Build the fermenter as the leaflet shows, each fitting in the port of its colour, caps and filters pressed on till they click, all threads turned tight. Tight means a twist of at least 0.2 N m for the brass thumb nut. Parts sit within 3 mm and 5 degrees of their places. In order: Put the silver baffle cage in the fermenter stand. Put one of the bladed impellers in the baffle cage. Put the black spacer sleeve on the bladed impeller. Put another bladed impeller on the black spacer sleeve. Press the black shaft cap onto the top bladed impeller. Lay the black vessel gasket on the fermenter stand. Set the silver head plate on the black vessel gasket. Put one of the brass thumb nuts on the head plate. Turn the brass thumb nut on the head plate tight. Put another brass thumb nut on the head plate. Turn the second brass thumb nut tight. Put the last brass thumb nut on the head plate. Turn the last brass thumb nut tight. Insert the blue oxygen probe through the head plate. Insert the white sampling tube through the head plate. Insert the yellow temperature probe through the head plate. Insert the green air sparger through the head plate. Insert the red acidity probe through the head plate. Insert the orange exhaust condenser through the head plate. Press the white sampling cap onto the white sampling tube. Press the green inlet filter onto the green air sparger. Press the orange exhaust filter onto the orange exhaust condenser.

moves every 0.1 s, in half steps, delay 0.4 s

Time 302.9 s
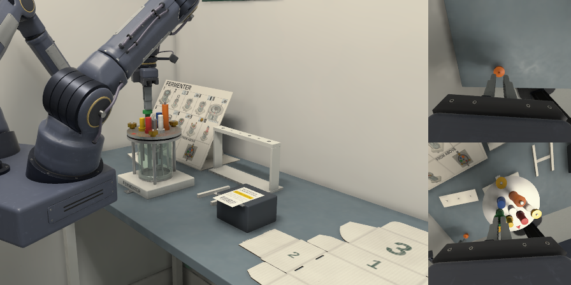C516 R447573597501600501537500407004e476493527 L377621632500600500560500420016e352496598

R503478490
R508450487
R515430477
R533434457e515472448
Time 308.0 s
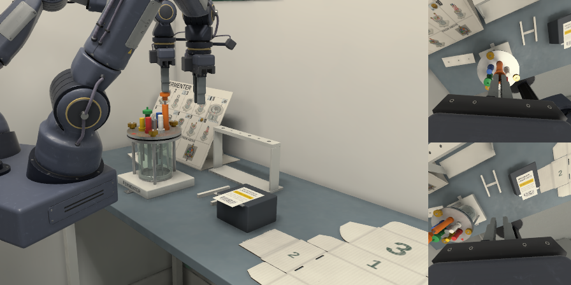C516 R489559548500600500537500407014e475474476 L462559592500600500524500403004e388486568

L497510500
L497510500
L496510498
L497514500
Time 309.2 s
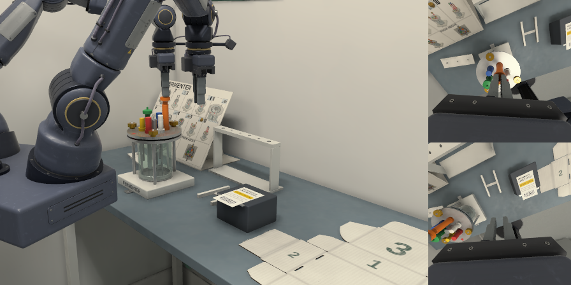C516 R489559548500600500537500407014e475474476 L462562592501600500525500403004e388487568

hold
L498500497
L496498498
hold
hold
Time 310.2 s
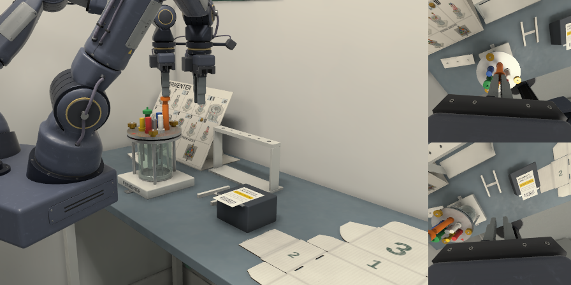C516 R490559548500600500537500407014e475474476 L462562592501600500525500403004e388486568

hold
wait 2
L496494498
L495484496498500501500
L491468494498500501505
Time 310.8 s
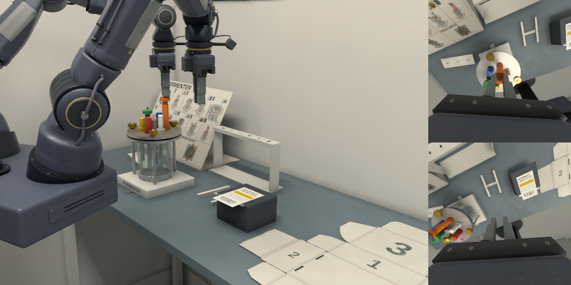C516 R490559548500600500537500407014e475474476 L462562592501600500525500403014e388486568

L480450492
L460442485500500500524
L434446473
L414452465500500500529
L406458464
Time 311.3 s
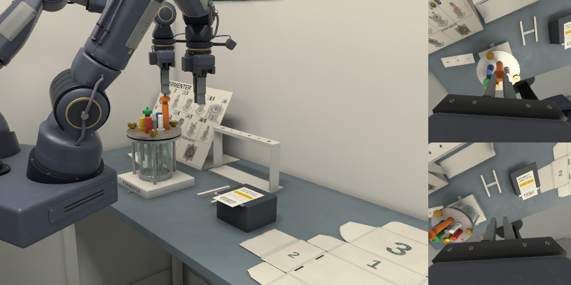C516 R490559548500600500537500407014e475474476 L462559592500600500525500403014e388486568

L405458462500500500517
L406460461
L406464461
L403470461
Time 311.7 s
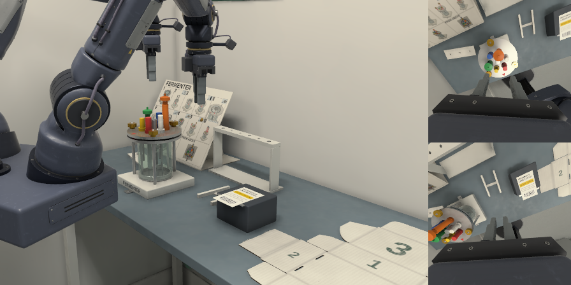C516 R489559548500600500537500407014e475474476 L450548587500600500525500403052e375476565

L403478461
L409490464
L425504470
L452516480
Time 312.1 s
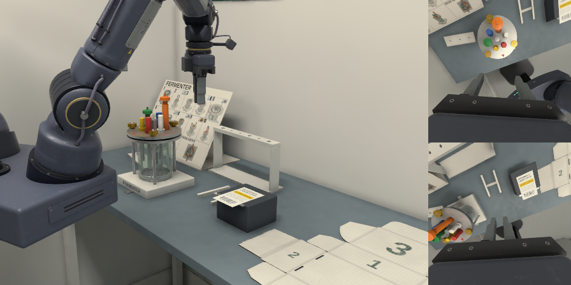C516 R489559548500600500537500407014e475474476 L430540579501600500525500403069e355467559

L476522490
L490520497
L496512498
hold
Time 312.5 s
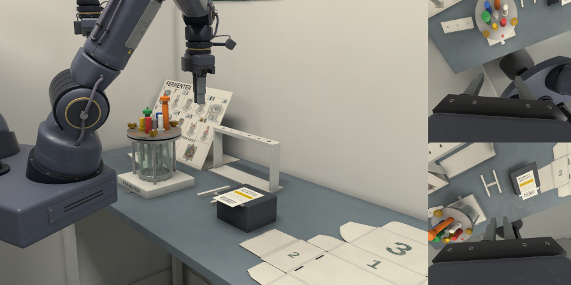C516 R489559548500600500537500407014e475474476 L412538572501600500525500403069e337464552

hold
hold
hold
hold
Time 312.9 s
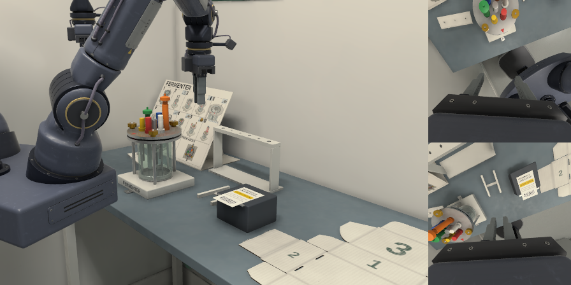C516 R489559548500600500537500407014e475474476 L409542571500600500525500403069e335464552

L499500498
L500500497
hold
L499498498
hold
R499498498500502500540
R499498498500502500540
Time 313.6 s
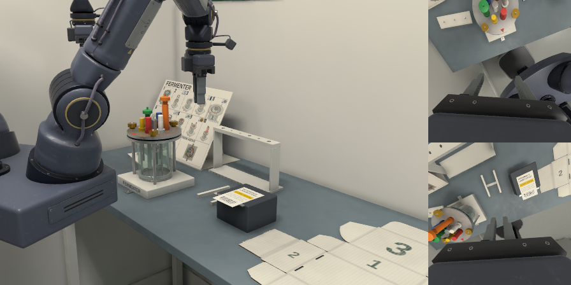C516 R489559548500600500537500407014e475474476 L409542571500600500525500403069e335464552

R497498500500500500540
R496498498500498500540
R497498500500500500540
R499500498500500500540
R499500498500500500527
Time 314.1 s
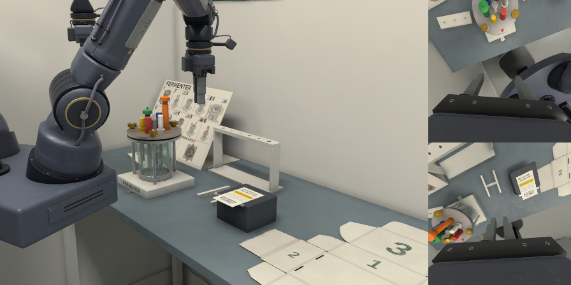C516 R490559548500600500536500407014e475474476 L409542571500600500525500403069e335464552

hold
hold
hold
hold
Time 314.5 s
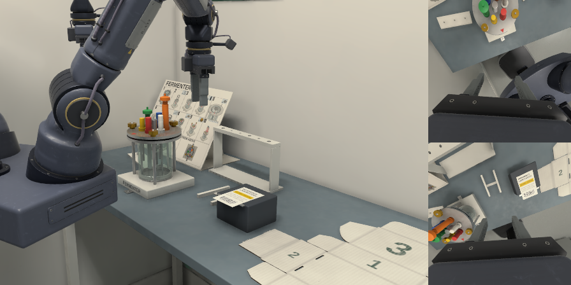C516 R489559548500600500537500407060e475474476 L409542571500600500525500403069e335464552

hold
hold
hold
hold
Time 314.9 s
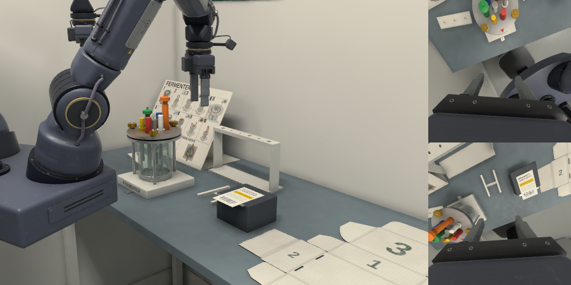C516 R489559548500600500537500407070e475474476 L409542571500600500525500403069e335464552

hold
hold
hold
hold
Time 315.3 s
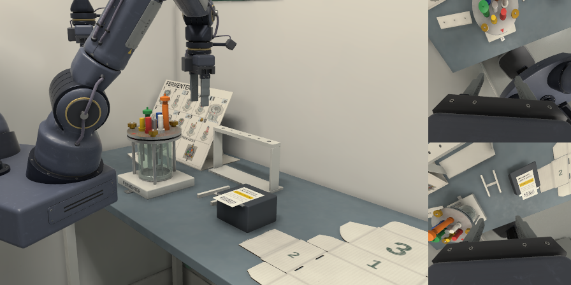C516 R489559548500600500537500407070e475474476 L409542571500600500525500403069e335464552

done
